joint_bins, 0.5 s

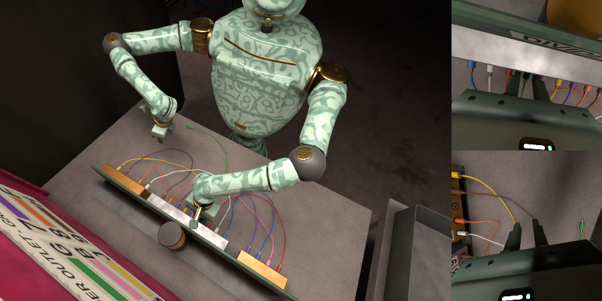R joints 95 52 -107 127 -144 107 -65, 378 -256 116, 9 -24 -97, -95 -32 -1, 24. L joints 95 11 -117 74 -116 68 -130, 566 62 62, 24 0 -97, 0 -100 0, 24. Torso joints 373. Base. Camera 688 207 842, -47 -23 -85, -50 86 4

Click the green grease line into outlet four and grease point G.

117 120 125 147 115 137 163 56 143 130 129 146 124 148 169 57 128 128 128 128
